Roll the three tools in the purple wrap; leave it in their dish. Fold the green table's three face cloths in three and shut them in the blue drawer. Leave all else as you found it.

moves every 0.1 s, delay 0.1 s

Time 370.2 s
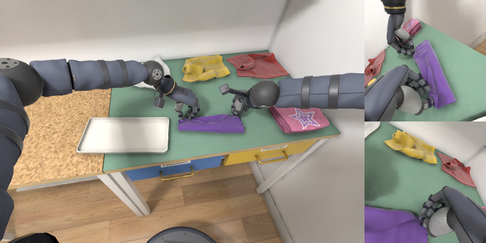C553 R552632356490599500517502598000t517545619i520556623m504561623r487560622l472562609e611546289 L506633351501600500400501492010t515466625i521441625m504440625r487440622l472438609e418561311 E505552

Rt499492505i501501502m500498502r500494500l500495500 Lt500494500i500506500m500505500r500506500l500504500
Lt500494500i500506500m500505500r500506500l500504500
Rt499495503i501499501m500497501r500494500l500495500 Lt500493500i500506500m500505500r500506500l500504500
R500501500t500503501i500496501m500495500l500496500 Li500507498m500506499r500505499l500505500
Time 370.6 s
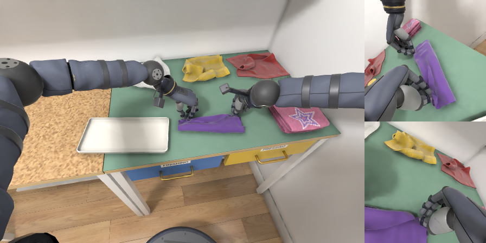C552 R552631356490599500517501598003t515540624i521557625m504558625r487554622l472557609e611546289 L506633352501600500400501492000t515459625i521447626m504446626r487448622l472443609e418561311 E505552

Rt500505500i500496500m500495500r500496500l500495500 Lt500495499m500506500l500505500
Rt500505500i500494500m500495500r500495500l500495500 Lt501489497i499508498m500503499l500506500
Rt500505500i500494499m500494500 Lt502481493i498511495m501504497
Rt500505500i500493499m500494500 Lt503474490i498515494m501506497
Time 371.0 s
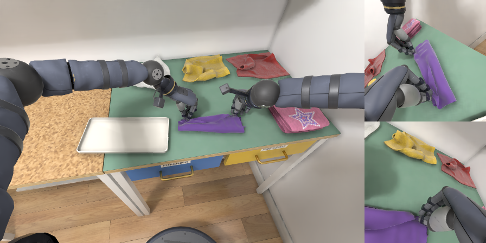C552 R552632356490599500517501598000t515542625i522553626m504552626r487548622l472550609e611546289 L506633352501600500400501492000t514457626i522449626m504451626r487453621l472450609e418561311 E505552

R500499501t500505498i499495498m500498499 L499498500m501506497
R501497502t501516494i498489496m501495497 L497495501
R501497503t502524491i498486495m501493497 L496494502i494509496
R502498504t503526490i499486494m501493497 L496496503t502481492
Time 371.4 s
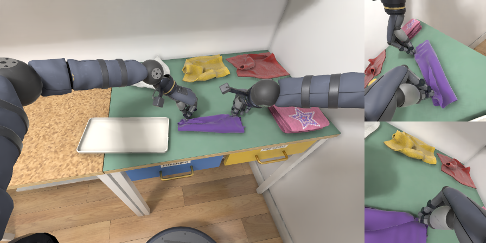C552 R552631357490599500517501598000t514542625i521549625m504549626r487547622l472549609e611545289 L505632352501600500400501492000t515451624i526454624m504450626r487453621l472451609e417560311 E505552

R502499505498500500500 L496498503499499500500
R501499505495499500500m500494497 L496499504496499500500i496511495m500507496
R501500505494499500500i494491496 L495500505493500500500
R501501505493499500500 L495501505492500500500
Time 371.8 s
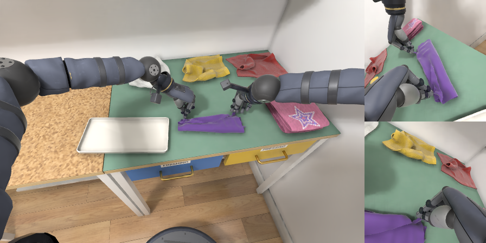C552 R553631359490599496517506598000t515550623i525546624m503548625r487547622l472549609e609544290 L503631353501600496400501491000t514450624i523452625m503450626r487453621l472451609e418561311 E505552

R502502506492499500500 L496501506492500500500t502507501i498497501m501499500r500496500l500496500
R502502506492499499500t502493501i498502500m501503500r500504500l500504500 L496502507492500500500t501507501i499497501m501499500
R500502504494500500500i499502500 L497502505494500500500t501507500m500499500
R500501502497500500500 Lt501505500
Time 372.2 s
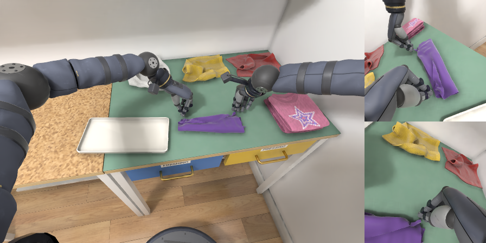C552 R554631360490598486516516597000t513550623i522549625m503548625r487548622l472550609e606544292 L501632355502599485400500491000t513452623i522450625m504449626r487450621l472449609e420564312 E505552

R500500500t501494501i501502501
Rm500502501 L500499499t501503500i501498500
Rt500495501i501503501m499502501 Lt500502500
Rt500495501i501502501 Lt500501500i501498501
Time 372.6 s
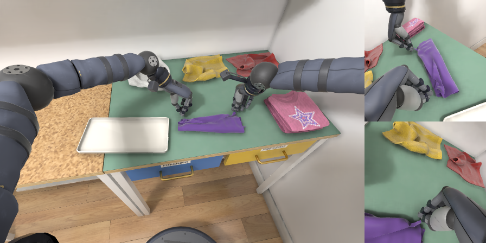C552 R554632361490598483516519597000t513548622i522549625m504549625r487551622l472553609e605544293 L501632356502598483400500491000t512454622i522451625m503449626r487449621l472448609e421565312 E505552

Rt499495501 Li501497501
Rt499495500 Li501497501
Rt499497500i501502501 Lt500501500m499500500
R500499500t499497500i502502501m499502501 L499499500i501498501
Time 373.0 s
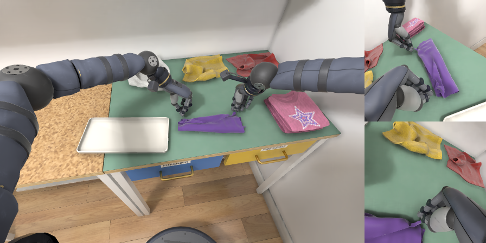C552 R554632361490598483516518597000t513548621i523549625m503549625r487551622l472553609e605544293 L501632356502599483400500491000t512454622i523451625m503449626r487449621l472448609e421565312 E505552

R499493499501506498500t498490502i502507502m498508503r500506501l499505501 L496493499504498500500t499508501i502493502m499494501r500494501l499494502
R497485499501513496500t498474503i502521504m499523504r500515501l498517502 L493485497508496501500t499524503i502479504m498480503r499480502l498484502
R493483498501516495500t498464502i500533502m499529502r498529501l499527501e486485506 L491482495511495501500t500533501i500467501m499469501r499470501l499474501e478476493
R493486498501516495500t500470500i499527500m499524499r500526499e483487508 L491484495511495500500t501529500i499474500m501478500r501478499l501475499e479476493
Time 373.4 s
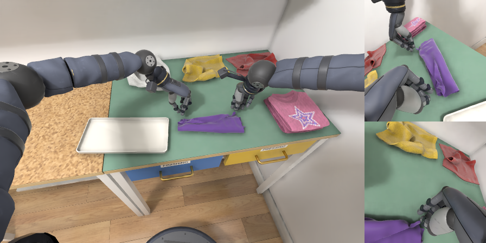C553 R553628361492599485528517594019t511531624i526564629m501565628r487562623l471565611e602540294 L499628355501600491401500487018t512469624i525437629m501435628r487436623l471436611e414558310 E505552

R493492497501517495500t501483499i499517498m502513497r501516498l500513499e483491508 L491488496507494500500i499484497m502487498l502484498
R492497497500517496500t502494500i498508498m502508498r501507498l502508498e480495510 L491491497503494500500t501507500i498494498m502494498r501494499l502492498
R490499496500517496500i498501498m502504499 L491493497501495500500
R489499495500517496500m501502500r500502500 L491494496500495500500t501500500i498499499r500497500l500498500
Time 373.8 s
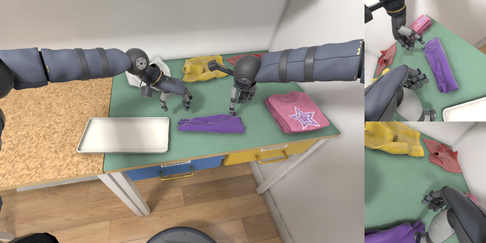C552 R549625359495599488552513584063t513508623i524587627m503584626r487584621l472585609e594537298 L495623354501600500402501478061t513492624i523415626m503416626r488417622l473414609e408552307 E505552

R488498494499517496500t501501500i499499499l500501500 L491494495500494500500
R487499493499517496500 L491494494500494500500i499500500
R487500492500516496500i499500500m500499500 L491495495500494500500t501500501
R486500492500516496500t501500501 L491495495500494500500t501499501i499501500m501501500
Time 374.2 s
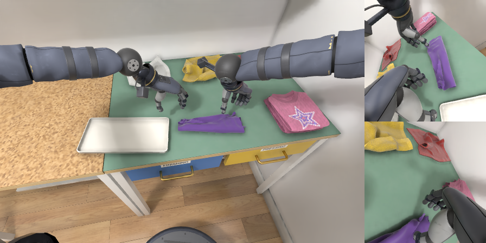C552 R545624357497599488571510570062t513508623i522585626m503585626r487585621l472587609e586537301 L492621352501600501404501471061t514491624i522415626m503415626r488416622l473413609e404549305 E505552

R486499491499517496500t501501501i499499500e476508509 L491495494500495500500
R485499491499517496500e480514508 L492496494499495500500
R486500491500517496500t501501500m501500499e480513507 L492497494499494501500
R486500492500517496500e478510506 L493497494500494501500
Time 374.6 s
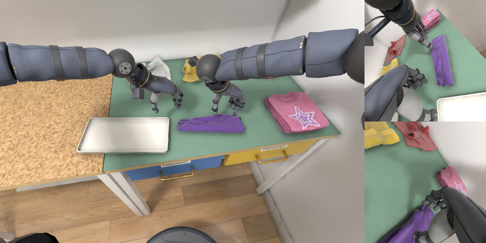C552 R538624353501599488588505547060t514509624i521584626m503585626r487585622l472587609e575542305 L487619349501600500408501462060t514490625i521416626m504416626r488415622l473413609e400545301 E505552

R486500492500517496500 L493497494500495500500
R487500492500516496500 L493497493500495499500
R487500493499516496500 L493497494500494500500
R488500494499517496500 L493497495500494500500
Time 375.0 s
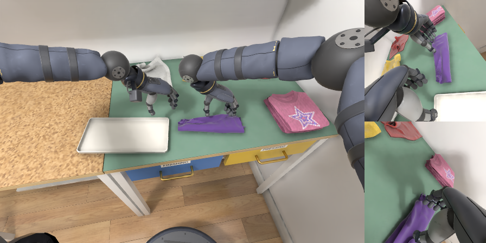C552 R532624349504599488597499523060t515510624i521584626m504585625r487585622l472587609e565546307 L484617347501600500411501454060t514490625i521416626m504416626r488415622l473413609e397542298 E505552

R489503494500513497500 L493498495500495500500
R489507495500508498500 L493499494500496500500
R491510496500505498500e490516501 L495499495500496500500e497494496
R494512497500504498500e495519500 L497499496500497500500
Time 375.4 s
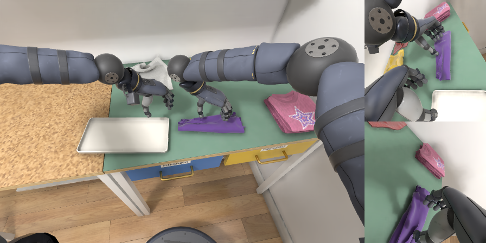C552 R528625347506599486600495507060t515510624i521584626m504585625r487585622l472587609e559549308 L481617345501600501415502448060t514490625i521416626m504416626r488415622l473413609e394541296 E505552

R497511498e497515501 L499499498500498501500
R500508500500501500500e500511500
R500507500e503510499
R500506500e503509499
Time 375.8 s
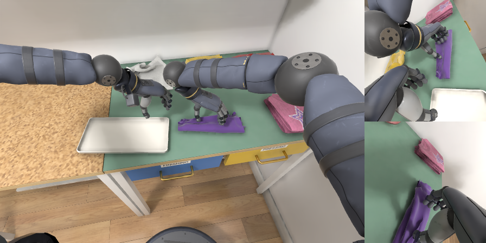C552 R526630346507599486600494502060t515510624i521584626m504585625r487585622l472587609e557557308 L480616344501600501416501445060t514490625i521416626m504416626r488415622l473413609e394539295 E505552

Re500504500
R500501500
hold
hold
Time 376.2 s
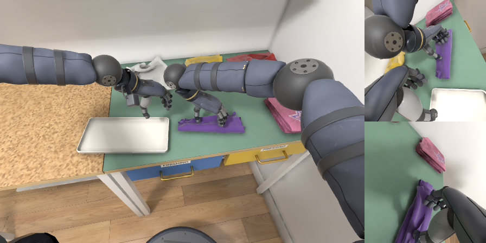C552 R526631346507599486600494502060t515510624i521584626m504585625r487585622l472587609e558558308 L481616344501600501416501445060t514490625i521416626m504416626r488415622l473413609e394539296 E505552

Rm500505500r500505500l502498501
Rm500509500r501509500l501508497
Rm500509500r500509500l500508498
Rm500509500r499509499l498507498
Rm500509499r498509499l497506498
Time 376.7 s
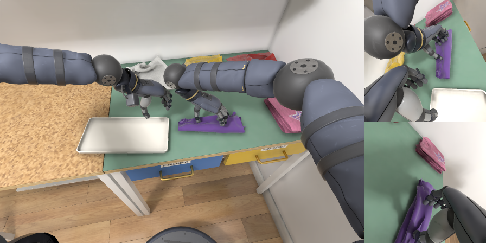C552 R526631346507599486600494503064t515510624i521584626m504594625r488594622l473594607e557558308 L480616344501600501416501445060t514490625i521416626m504416626r488415622l473413609e394539296 E505552

Rm500509499r499509498l498503499
Rm500509499r499509498
Rm500509498r499509498l499503499
Rm500509498r499509497
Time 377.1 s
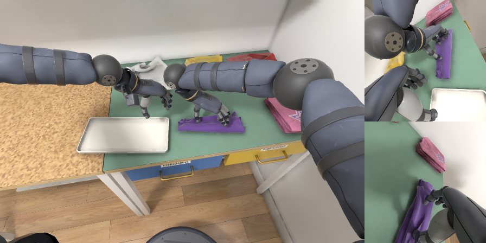C552 R526631346507599486600494503070t515510624i521584626m504606624r486606619l471598606e557558308 L480616344501600501416501445060t514490625i521416626m504416626r488415622l473413609e394539296 E505552

Rm500509498r499508497l499503499
Rm500509497r500508497
Rm500509497r500508496l499503499
Rm500509497r500508496l499503498
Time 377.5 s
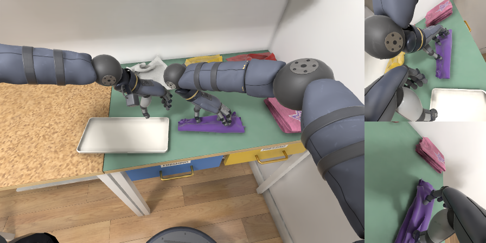C552 R526631346507599486600494503076t515510624i521584626m504617621r485617616l470601604e557558308 L480616344501600501416501445060t514490625i521416626m504416626r488415622l473413609e394539296 E505552

Rm500509496r499508496
Rm500508496r499507496
Rm500506497r499506496
Rr500505497
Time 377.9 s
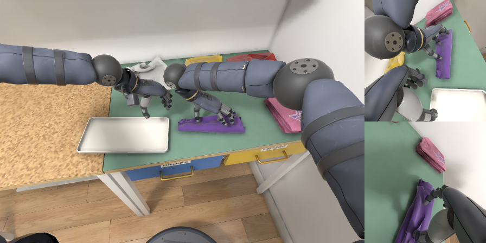C552 R526631346507599486600494503081t515510624i521584626m504628617r484626611l470600605e557558308 L480616344501600501416501445060t514490625i521416626m504416626r488415622l473413609e394539296 E505552

Rm500502500
Rm500502500r500502499
Rm500502500r500502499
Rm500503499
Rm500503499r500502499
Rm500503499r500502499 L498500499
R500501500m500503499e501505500 L491499494500498500500
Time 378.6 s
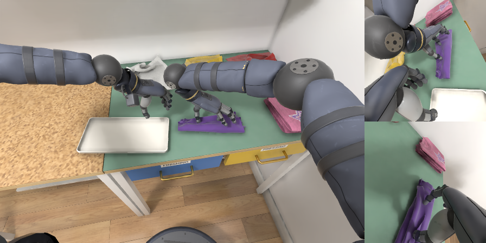C552 R526631346507599486600494503085t515510624i521584626m504635615r484633607l470600605e557558308 L480616344501600501416501445060t514490625i521416626m504416626r488415622l473413609e394539296 E505552

Rm500503499r500502499e503506499 L484498489500495500500
Rm500503499 L482497488500494500500
Rm500503498r499502499e501506500 L483497489500495500500
R500501502m500503498r499502499 L484498490500496500500
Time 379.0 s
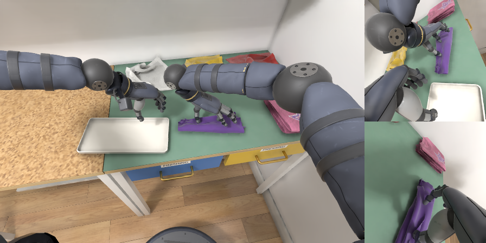C552 R526632346507599486600494503087t515509624i521584626m504639613r484636606l470600605e558561308 L474616339501600501420501440060t514490625i521416626m504416626r488415622l473413609e387540289 E505552

R500501504m500503498r500502498e500507499 L486497491500496500500
R499500505r500502498e499508499 L488498492500496500500
R500500505m500502499e499508499 L490498492500496500500
R500500505499500500500e498506499 L492499493500496500500e492508491
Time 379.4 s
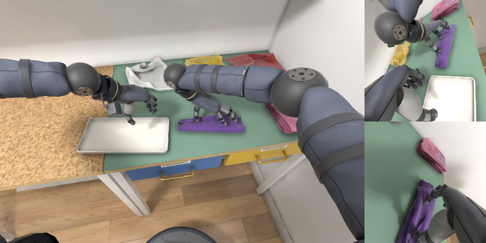C552 R526632348506599486600494502089t515509624i521584626m504643611r483639603l470600605e558563307 L468614335501600501424501435060t514490625i521416626m504416626r488415622l473413609e382540283 E505552

R500501504498500500500m500502499e496506499 L493499495500496500500e491510491
R500502504498500500500m500502499e497506498 L495500496499495500500
R500503504498500500500m500502499e495506499 L497500497499496500500
R501505504497500500500m500502499e493506499 L499500499500498500500
